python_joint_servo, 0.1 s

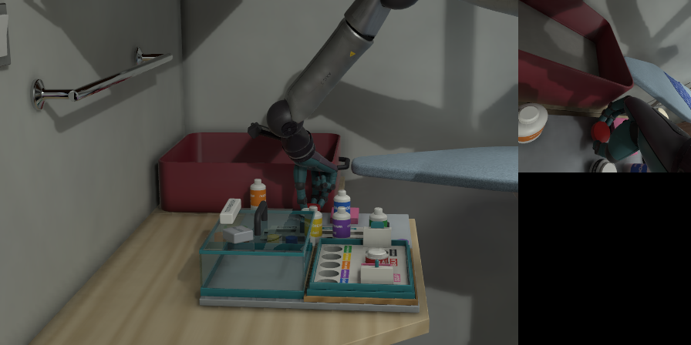R joints 5 85 8 55 126 -60 -46, 630 -127 44, 0 0 -100, -19 -98 0, 34, tips 15 21 124, 24 70 126, 6 70 126, -10 40 59, -21 40 54. Torso joints 855. Base. Camera -86 1557 541, 44 -87 -23, -90 -44 -2
arm.servo_j([0.089, 1.491, 0.135, 0.954, 2.201, -1.045, -0.806])
arm.gripper.move(0.034)
arm.move_thumb(0.015, 0.021, 0.124)
arm.move_index(0.024, 0.070, 0.126)
arm.move_middle(0.006, 0.070, 0.126)
arm.move_ring(-0.010, 0.040, 0.059)
arm.move_little(-0.021, 0.040, 0.054)
torso.move(0.855)
base.move(0.000, 0.000, 0.000)

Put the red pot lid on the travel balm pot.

arm.servo_j([0.062, 1.321, 0.127, 1.169, 2.178, -1.015, -0.765])
arm.gripper.move(0.019)
arm.move_thumb(0.016, 0.032, 0.123)
arm.move_index(0.023, 0.064, 0.125)
arm.move_middle(0.006, 0.066, 0.124)
arm.move_ring(-0.010, 0.040, 0.058)
arm.move_little(-0.021, 0.041, 0.052)
torso.move(0.856)
